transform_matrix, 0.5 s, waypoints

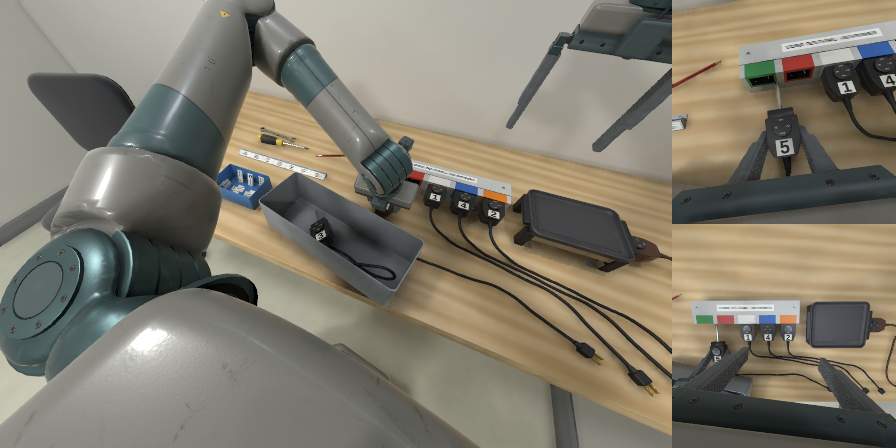R 654 -92 1133, 0 0 -100, 0 -100 0, 128. L 546 150 888, 49 7 -87, 14 -99 0, 54. Camera 119 40 1360, 50 32 -80, 54 -84 0
right matrix: 1.000 0.000 -0.003 0.654 0.000 -1.000 -0.001 -0.092 -0.003 0.001 -1.000 1.133; gripper: 0.128
left matrix: 0.859 0.140 0.492 0.546 0.122 -0.990 0.068 0.150 0.497 0.001 -0.868 0.888; gripper: 0.054

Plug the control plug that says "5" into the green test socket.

right matrix: 1.000 0.000 -0.001 0.653 0.000 -1.000 -0.001 -0.092 -0.001 0.001 -1.000 1.133
left matrix: 0.859 0.142 0.491 0.543 0.124 -0.990 0.069 0.178 0.496 0.002 -0.868 0.888; gripper: 0.044
